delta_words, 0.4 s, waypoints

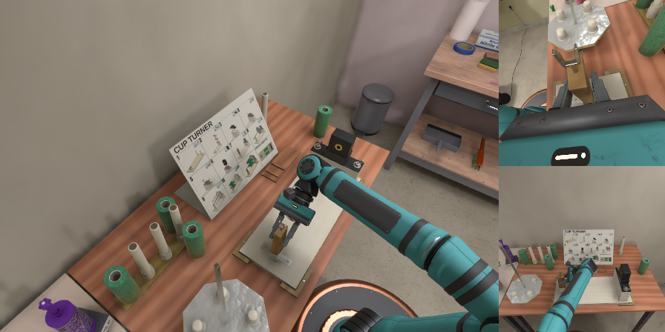R 100 816 426, -46 59 -66, -82 0 57, 34. Base. Camera 948, 1 76 65, 100 -2 0

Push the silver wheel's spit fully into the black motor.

R right 4 away 4 tipaway 0 B500500500
